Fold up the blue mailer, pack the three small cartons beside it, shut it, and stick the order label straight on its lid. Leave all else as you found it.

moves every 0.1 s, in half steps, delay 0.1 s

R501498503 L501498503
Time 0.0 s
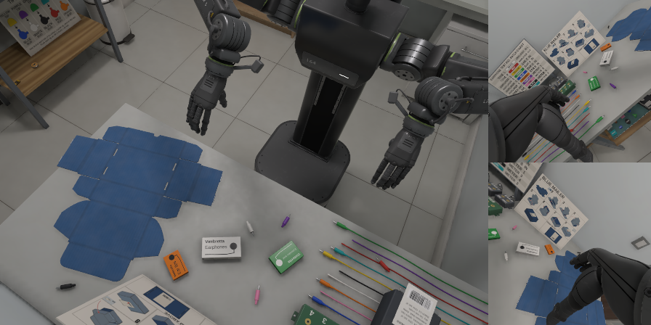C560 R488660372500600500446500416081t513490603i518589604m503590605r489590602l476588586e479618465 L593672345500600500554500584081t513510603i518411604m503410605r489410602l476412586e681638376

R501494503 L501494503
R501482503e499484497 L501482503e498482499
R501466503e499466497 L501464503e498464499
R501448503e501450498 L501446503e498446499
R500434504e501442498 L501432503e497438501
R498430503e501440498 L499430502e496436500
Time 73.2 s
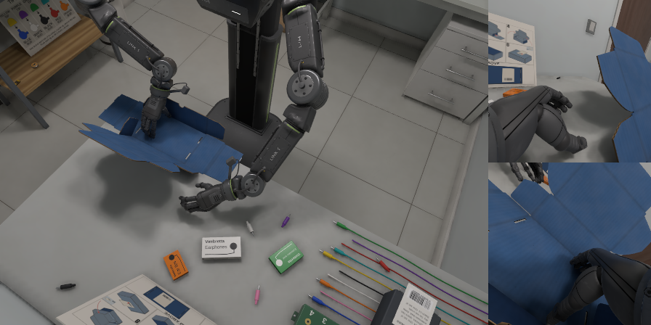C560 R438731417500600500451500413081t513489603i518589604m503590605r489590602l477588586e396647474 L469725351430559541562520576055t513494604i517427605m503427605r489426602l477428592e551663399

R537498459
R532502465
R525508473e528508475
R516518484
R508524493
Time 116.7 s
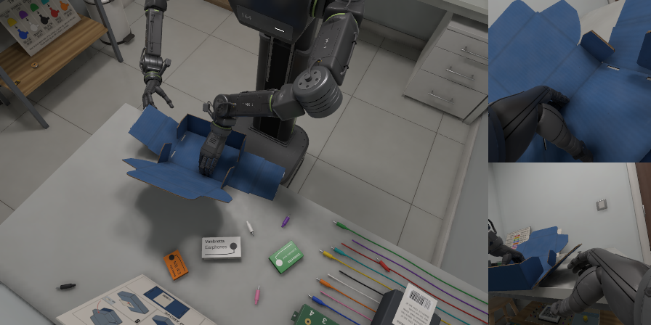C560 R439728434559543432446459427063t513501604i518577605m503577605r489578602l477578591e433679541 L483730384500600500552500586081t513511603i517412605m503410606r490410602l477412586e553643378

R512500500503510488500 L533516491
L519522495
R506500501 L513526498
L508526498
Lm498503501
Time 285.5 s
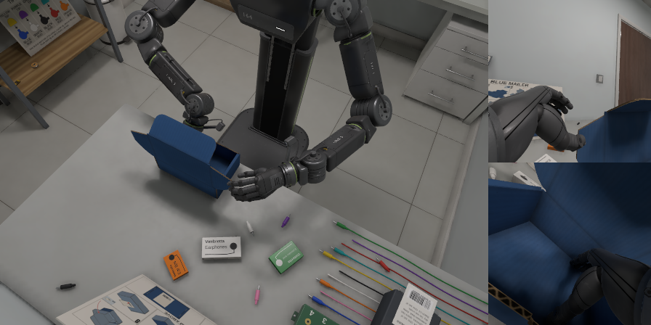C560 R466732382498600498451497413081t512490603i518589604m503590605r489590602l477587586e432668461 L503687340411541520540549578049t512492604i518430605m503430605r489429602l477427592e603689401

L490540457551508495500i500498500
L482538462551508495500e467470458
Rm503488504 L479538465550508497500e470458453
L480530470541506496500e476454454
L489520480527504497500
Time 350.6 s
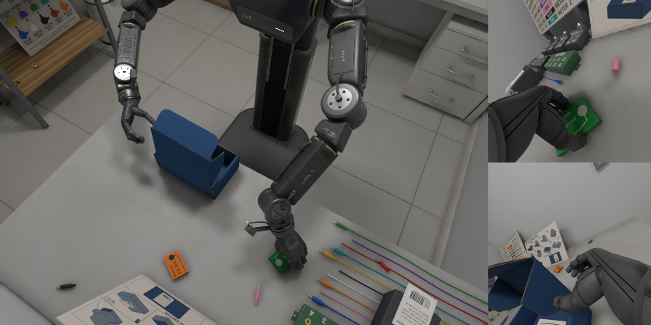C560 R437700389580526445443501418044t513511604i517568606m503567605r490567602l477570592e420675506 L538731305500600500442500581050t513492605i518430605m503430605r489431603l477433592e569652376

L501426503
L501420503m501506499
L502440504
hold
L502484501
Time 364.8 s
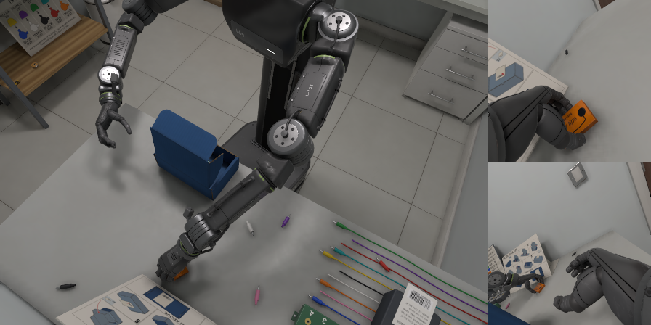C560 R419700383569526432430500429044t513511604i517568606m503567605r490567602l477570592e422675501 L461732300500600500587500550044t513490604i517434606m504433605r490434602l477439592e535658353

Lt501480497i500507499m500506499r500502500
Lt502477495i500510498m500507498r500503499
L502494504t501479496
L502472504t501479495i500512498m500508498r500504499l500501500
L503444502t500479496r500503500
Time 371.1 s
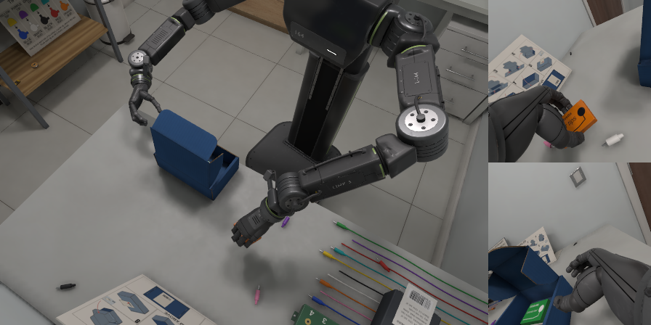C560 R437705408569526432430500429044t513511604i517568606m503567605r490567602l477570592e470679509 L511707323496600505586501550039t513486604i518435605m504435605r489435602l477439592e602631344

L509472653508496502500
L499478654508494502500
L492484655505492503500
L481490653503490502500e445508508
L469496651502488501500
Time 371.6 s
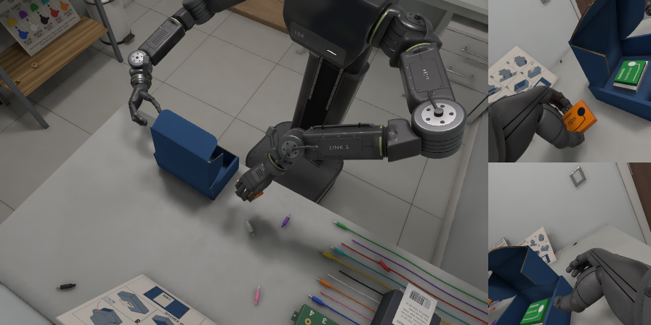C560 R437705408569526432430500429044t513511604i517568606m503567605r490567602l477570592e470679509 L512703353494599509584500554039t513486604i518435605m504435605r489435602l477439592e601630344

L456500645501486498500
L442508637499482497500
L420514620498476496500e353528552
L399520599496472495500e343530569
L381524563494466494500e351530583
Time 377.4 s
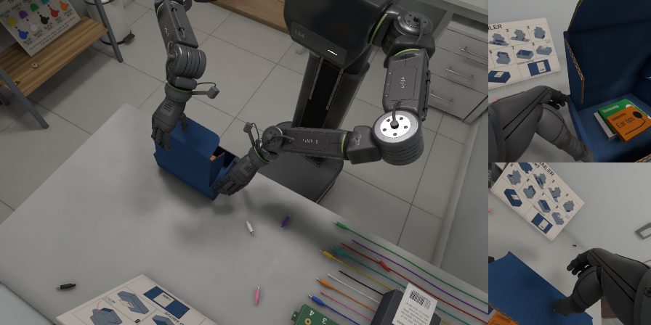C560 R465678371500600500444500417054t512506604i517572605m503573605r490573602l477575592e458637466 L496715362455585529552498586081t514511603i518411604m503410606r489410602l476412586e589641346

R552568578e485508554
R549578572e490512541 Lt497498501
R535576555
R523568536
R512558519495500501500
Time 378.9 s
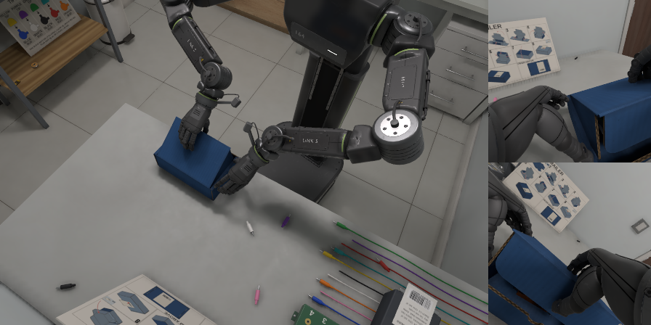C560 R474705384489598484445480419055t512504604i517571605m503573605r489569602l477570592e457651477 L496715362455585529552498586081t513511603i517410604m503410606r489410602l476412586e589641346

Lt497496501i499505502
Rt500507500m500499500 Lt498498501i500502501m500501500
Rt500505500i500500501 Lt499494502i500502501m500502500
R497506501500500500500t500503500m500500501 Lt500488503i500506502m500503500
R503514506489500507500i500501500 Lt500490502i500504501
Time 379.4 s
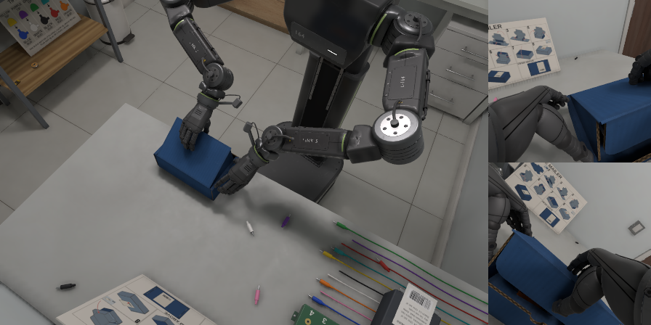C560 R474706385488598482446479419055t512504604i517572605m503572604r489569602l477570592e457651477 L496715362455585529552498586081t513510603i518412604m503411605r489410602l476412586e589641346

R508520514481500512500i500499500 Lt499493502i500503501
R512516519489500507500t501509500i500497500m501498500 Lt499496501i500501500m500499500
R512506519504500498500t501510500 Lt499497501
R511498518519500488500t501509500r500499500 Lt499498501i500499500m500498500
R510494515523500483500i500495500m500495499
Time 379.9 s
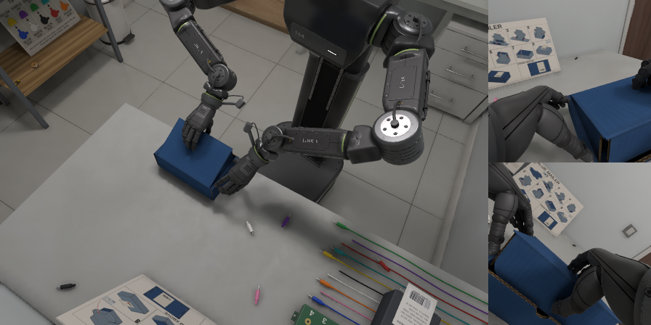C560 R476708387485596478446473420056t512505604i517574605m504575605r489570602l477570592e457654479 L496715362455585529552498586081t514511603i518414605m503412606r489410602l476412586e590641346

R510502515522500485500t500506500i500494500l500499500 L501500503t499498501
R510510515516500488500t500504500r500499500l500497500 L502492501
R508520514512500491500t500495500i501502500m500500501r500504500l500502500 L508480498
R508524514508500493500l500504500 L515468495
R507522511m500502501 L519464490t499501500i500498500m500499500e520468493
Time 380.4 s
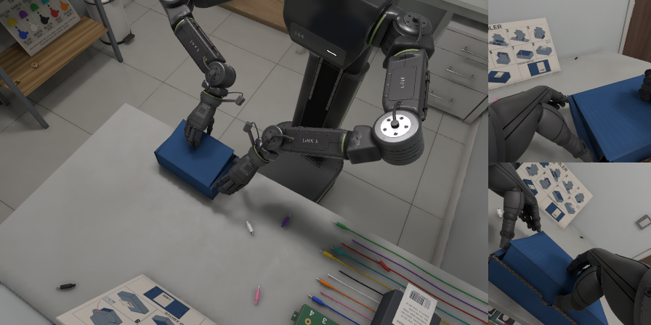C560 R478710390493599490445488418049t513510604i518571606m504572605r489571602l477570592e457652479 L496713362455585528552498586081t513509604i518413605m503411606r489410602l476412586e591640346

Rm499501500
hold
hold
Rm499498500
R502498501m500497500
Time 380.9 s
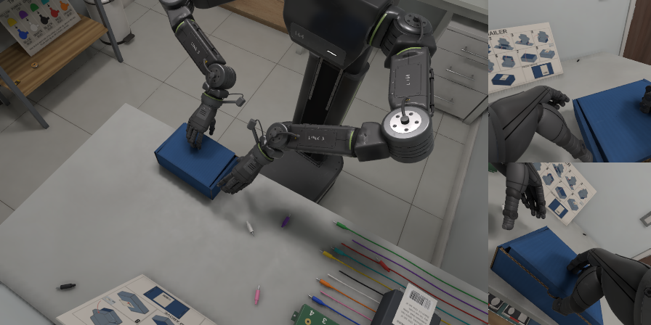C560 R478712391494599491445489417055t513506604i518573605m503575605r489573602l477573592e457653479 L498710361455585528552499586081t512511603i518411604m503410606r489410602l476412586e593637345

hold
Rm500497500
Rm500497500
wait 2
L500504504
R500500500
R502506501 L508492498
R502514504 L519474490
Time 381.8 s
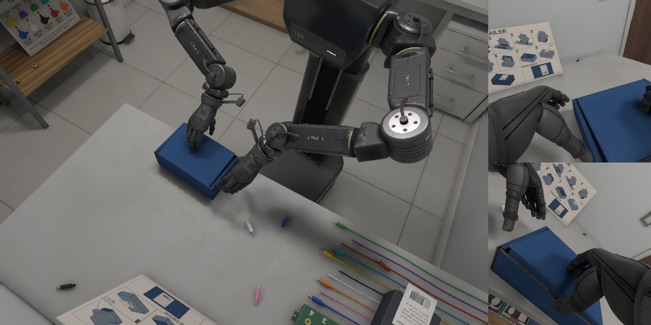C560 R478712391494599491445489417054t513506604i518573605m503572605r489573602l477573592e457653479 L498710361455585528552499586081t512511603i518411604m503410606r489410602l476412586e592637345

R504522505m500500501 L524466486
R504524505 L524468486
R502518504m500500501 L518480492
L509488496
hold
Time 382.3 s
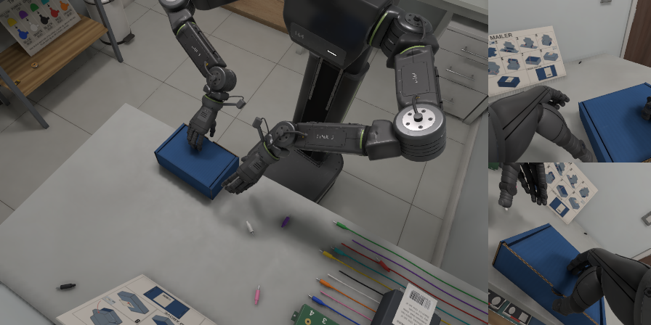C560 R479715391494599491445489417054t513506604i518573605m503573605r489573602l477573592e457655479 L502705358455585528552499586081t512511603i518411604m503410606r489410602l476412586e597634344

hold
Rm500499500
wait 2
R501490503
R501474503m501500501
R504450505
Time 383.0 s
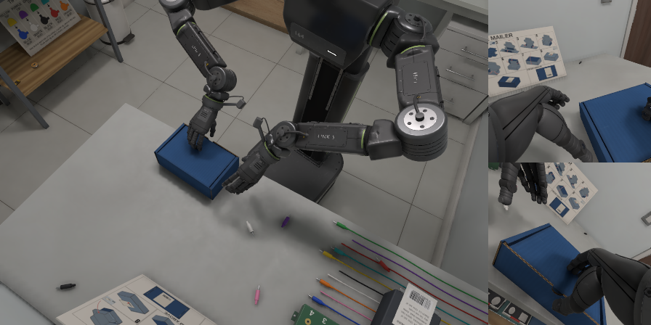C560 R479714391494599491445489417054t513506604i518573605m503573605r489573602l477573592e457655479 L502705358455585528552499586081t512511603i518411604m503410606r489410602l476412586e598634344

R507434508 L503498502
R507444508
Rm499500500
hold
hold
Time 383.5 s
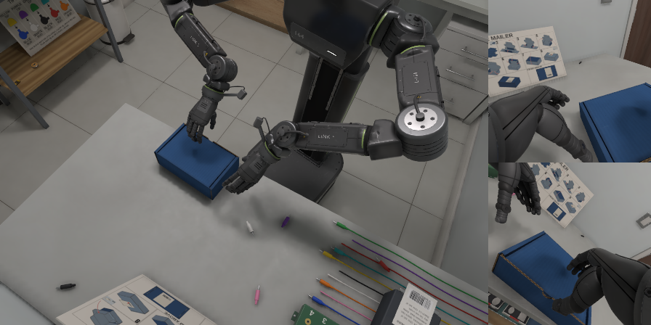C560 R479705392494599491445490417054t513506604i518573605m503573606r489573602l477573592e456651481 L502705358455585528552499586081t512511603i518411604m503410606r489410602l476412586e598633344

hold
hold
B500501501
B501506511
B503515528
B504524544
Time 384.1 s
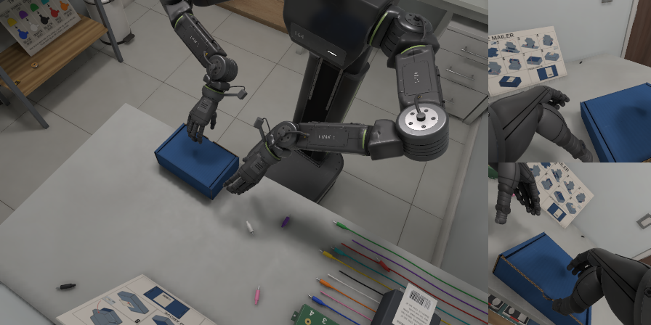C560 R481705389495599491446489416054t513506604i518573605m503573606r489573602l477573592e458651473 L505704356455585527550499587081t512511603i518411604m503410606r489410602l476412586e604633342

B504528550
B503526546
B502518532
B501507514
hold
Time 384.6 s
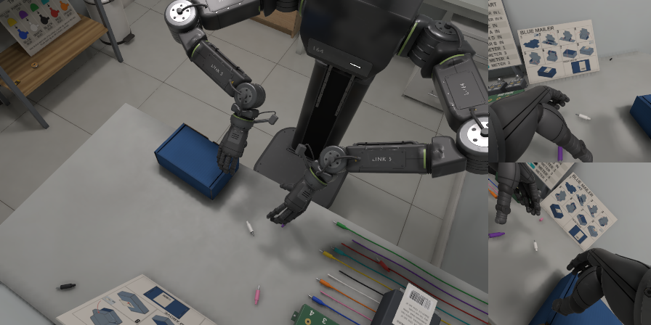C560 R505705365495599491460490409054t513506604i518573605m503573606r489573602l477573592e465651448 L533705335450584520536499593081t512511603i518411604m503410606r489410602l476412586e629633339

hold
hold
hold
hold
hold
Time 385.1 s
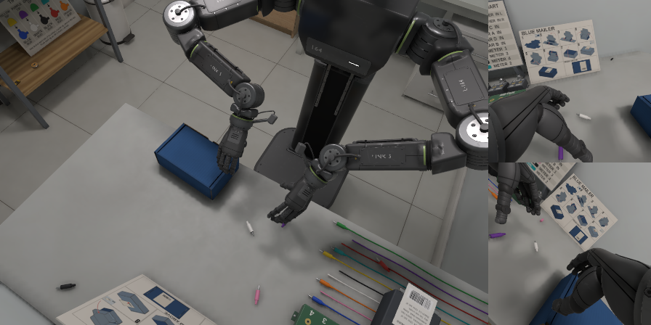C560 R503705366496599491460490409054t513506604i518573605m503573606r489573602l477573592e465651449 L532705336451585520536499593081t512511603i518411604m503410606r489410602l476412586e628633339

hold
L505500499499500502500t501499501i500499500m500501500
L538502471496504514500t501497501r500501500l500501500
L575506442493510528500t500491503i499502501m500502500r500505500l500503502
L607508423488514537500t500497501i500504502m500504500l500502501
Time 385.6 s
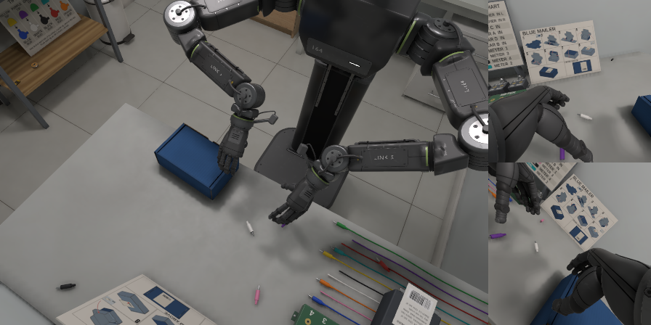C560 R503705366496599490460490409054t513506604i518573605m503573606r489573602l477573592e465651449 L534705334448583520537501593081t513509604i518410604m503411606r489411602l476413586e636637339

L626510418483516538500t500492502i500503501m500501500r500504500l500502502e664570544
L634508423476518537500t500483501i500508502m500504500r500502500e659578561
L637508431474520533500t500498499i500504500r500504500l500503501e647588577
L626508445473518524500i500505500m500504500r500505500l500502501e624582581
L614508457475514516500t500505498i500502499m500504500l500503502
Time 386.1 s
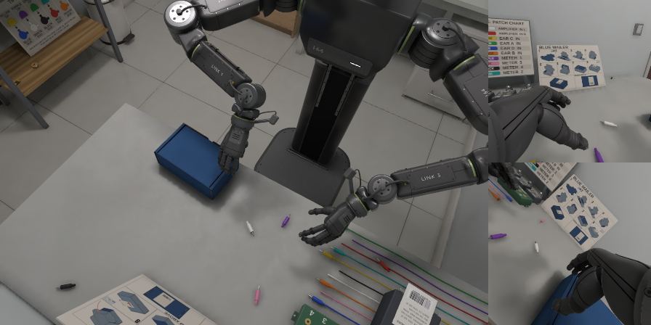C560 R503705366496599490460490409054t513506604i518573605m503573606r489573602l477573592e465651449 L556705319430570518545523586066t513496606i518419606m503416605r489418602l477417588e665652350

L601506465477512512500i500503500m500504500r500503500
L602506466475512511500t500495500i500505500m500505500r500505500
L618504467470512508500i500505500m500505500l500505502
L638502469464512507500t500494500i500504500m500505500r500505500l500505502
L650498471461512503500t500495500i500504500m500505500r500505500l500505501
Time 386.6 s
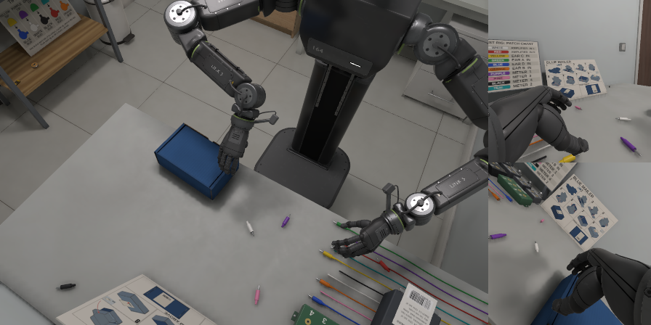C560 R503705366496599490460490409054t513506604i518573605m503573606r489573602l477573592e465651449 L577706311427567512550541576060t513496604i518425605m503423605r489424602l477423591e679667367

L655496479459512499500t500495500i500505500m500505500r500505500l500505500
L656494486459510495500t500495500m500505500r500505500l500504500
L655492492461508491500t500496500i500505500m500509500r500505500l500505500
L652490497462504485500t500496500i500505500m500505500r500505500l500506500
L650488501465502480500t500496500i500505500m500505500r500505500
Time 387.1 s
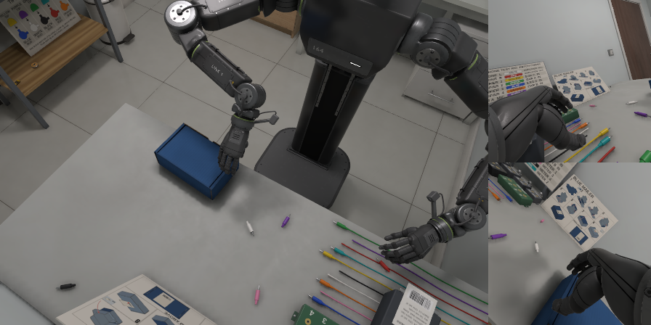C560 R503705366496599490460490409054t513506604i518573605m503573606r489573602l477573592e465651449 L607706307429570499557558559045t513489604i518431605m503432606r489432602l477431592e689668381

L649488505467498477500t500496500i500505500m500505500r500505500l500505500
L648486507472496472500t500496500i500505500m500505500r500505500
L649486510474492469500t500496500i500504500m500504500r500503500
L649484510478488466500t500494499i500503499m500502499e531476566
L649482510481484464500t500499500i500501500m500501500e525488570
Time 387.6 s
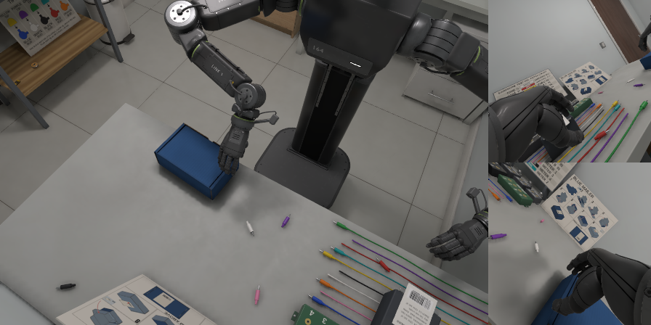C560 R503705366496599490460490409054t513506604i518573605m503573606r489573602l477573592e465651449 L637704307442580482566558548033t513484604i518438605m503438606r489438602l477437592e697661393

L629484507487484467500t500497500i500503500m500502500e515502562
L587488506492488477500t500501500i500500501m500500501
L546494504496492486500
Lt500501500i500499500m500499500
hold
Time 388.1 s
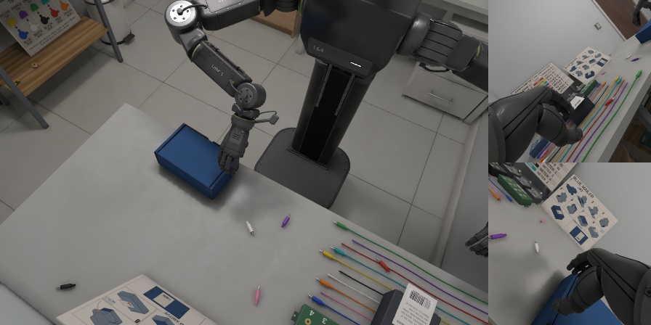C560 R503705366496599490460490409054t513506604i518573605m503573606r489573602l477573592e465651449 L657702307458587472571550550030t513482604i518439606m503439606r489438602l477437592e699661401

hold
hold
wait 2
L499500502499500502500
L497506498496500507500
L492516493494500515500
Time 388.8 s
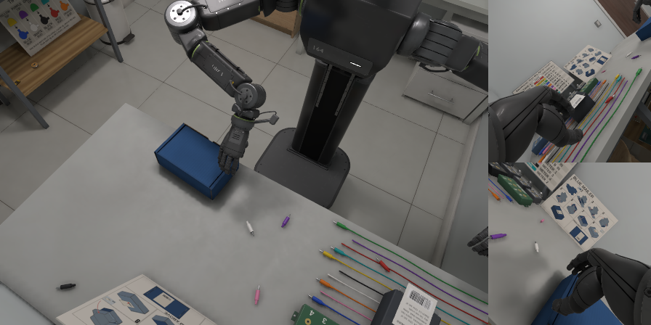C560 R503705366496599491460490409054t513506604i518573605m503573606r489573602l477573592e465651449 L657703307459587471571550550031t513482604i518439605m503439606r489438602l477437592e699662401

L486528485490500522500
L473538475487500531500e465564477
L457544466481500537500e453574466
L439544458476498542500e443578455
L422538451472498541500e432576445
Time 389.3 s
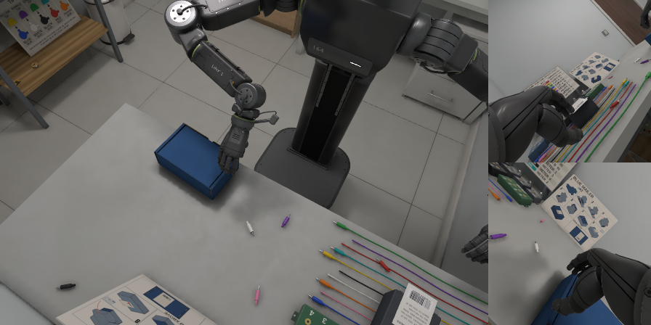C560 R503705366496599491460490409054t513506604i518573605m503573606r489573602l477573592e465651449 L652709302444575465560566545031t513482604i518439605m503439606r489438602l477437592e692674396

L410528444470498540500e426570439
L406518443468498535500e425558434
L411506446472498528500e430544437
L425500454476496521500e440530447
L445494468483496513500e457520462
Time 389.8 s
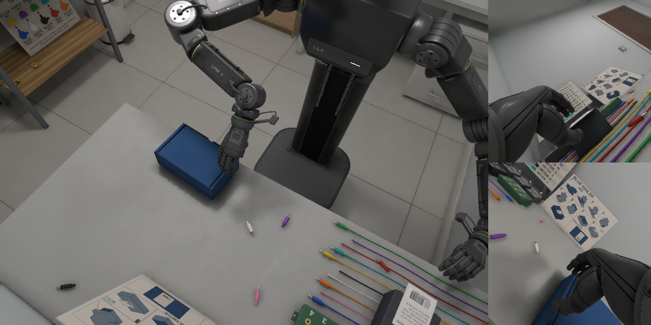C560 R503705366496599491460490409054t513506604i518573605m503573606r489573602l477573592e465651449 L635713291428550452540586530031t513482604i518439605m503439606r489438602l477437592e678686384

L466496483489498507500e475510476
L483494493e486504488
L494496499
hold
hold
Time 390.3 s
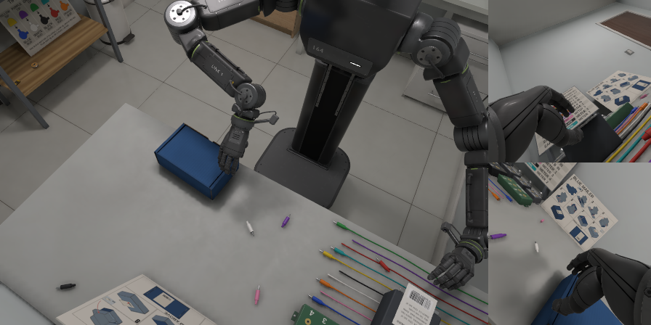C560 R503705366496599490460490409054t513506604i518573605m503573606r489573602l477573592e465651449 L629713287426544449536590525031t513482604i518439605m503439606r489438602l477437592e675687381

L488506489
L476512473
L466514459500498500500
L464512454
L468508459
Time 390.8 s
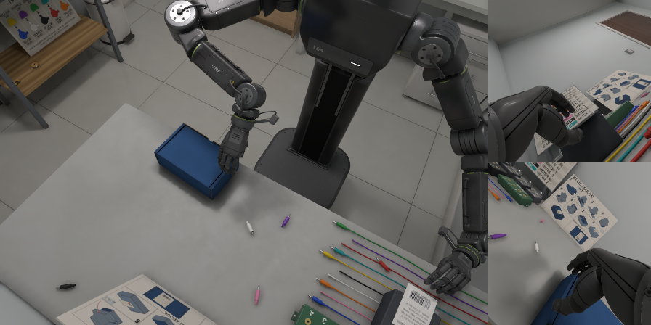C560 R503705366496599491460490409054t513506604i518573605m503573606r489573602l477573592e465651449 L626715283426544448536590525031t513482604i518439605m503439606r489438602l477437592e669688376

L473502466
L482500478
hold
hold
Lt500498500i500503500m500503500r500503500l500503500
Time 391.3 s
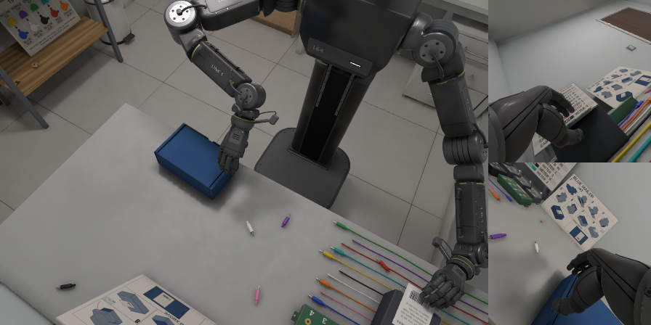C560 R503705366496599491460490409054t513506604i518573605m503573606r489573602l477573592e465651449 L621716277427544448536590525031t513482604i518439605m503439606r489438602l477437592e663688371

Lt500496500i500505500m500506500r500505500l500505500
Li500505500r500505500l500505500
Lt500496500i500506500m500506500r500505500l500505500
Lt500497500i500506500m500506500r500505500l500505500
Lt500497500i500506500m500506500r500505500l500505500
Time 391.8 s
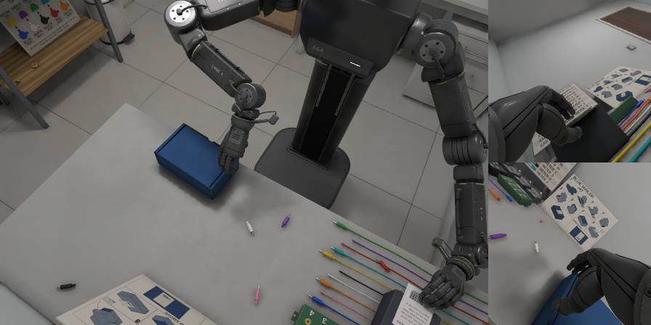C560 R503705366496599491460490409054t513506604i518573605m503573606r489573602l477573592e465651449 L621716277427544448536590525020t513478604i518446606m503446606r489445602l477443592e663688371

Lt500497501i500506500m500506500r500505500l500505500
Lt500496501i500506500m500506500r500505500l500505500
Lt500496500i500506500m500506500r500505500l500505500
Lt500493500i500506500m500506500r500506500l500505500
Lt499493499m500501499r500506500l500505500
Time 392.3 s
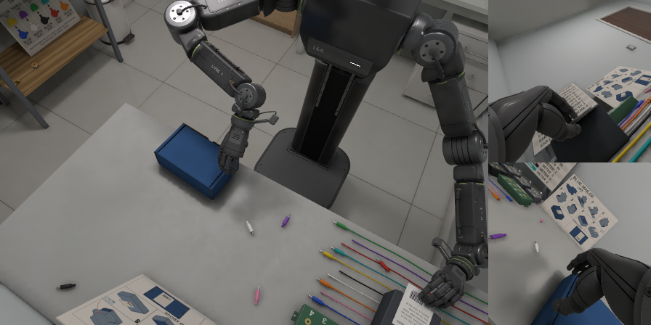C560 R503705366496599490460490409054t513506604i518573605m503573606r489573602l477573592e465651449 L621716277427544448536590525006t513473605i518454606m503454606r489452602l477451592e663688371

Li500501499l500505500
L499496502t500494500
L501478505498500503500t500495498i499506498m500504499r500503499l500506500
L504458509496500507500t501490496i499510497m500506498
L509442517494500510500t502487494i499512496m500506498
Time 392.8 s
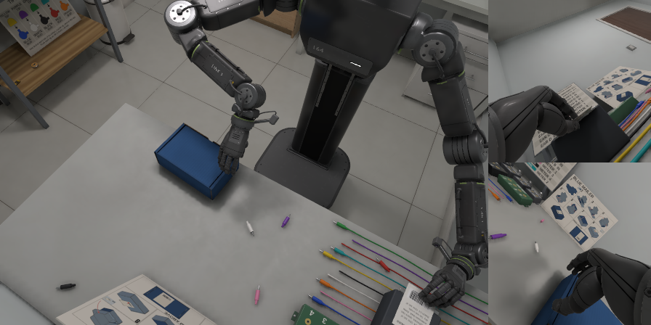C560 R503705366496599491460490409054t513506604i518573605m503573606r489573602l477573592e465651449 L621714277426543448535590525000t512467605i518456606m503456605r489458602l477458592e665688372

L518432529490500513500t502486494r501502499
L525428537489500515500
L524430539489502515500m501504498
L517448531491502511500m501505498
Lt502488495
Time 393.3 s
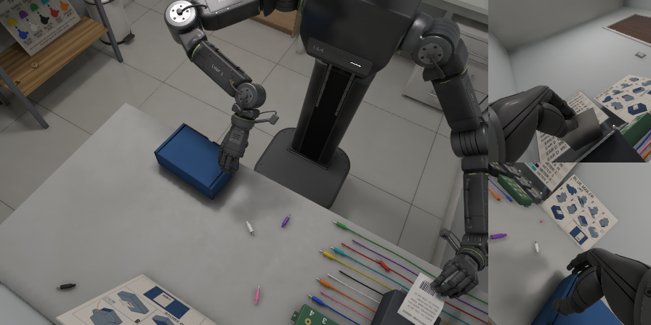C560 R503705366496599490460490409054t513506604i518573605m503573606r489573602l477573592e465651449 L625701282423534446528594520000t513466604i518458605m503457605r490460601l477460592e673687379

L504486509
hold
L501496503499500502500
hold
L495496509499500502500
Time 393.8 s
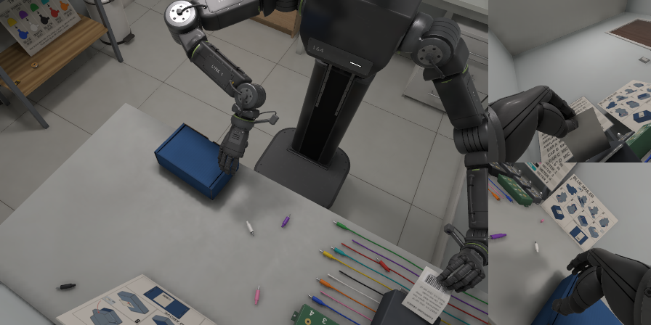C560 R503705366496599491460490409054t513506604i518573605m503573606r489573602l477573592e465651449 L626699284422531445525595518000t513466604i518458605m504457605r490460601l477460592e674687380

L473486531494502506500
L447478557491504511500
L425470575488504514500
L415466583486502517500
L411464587487498518500
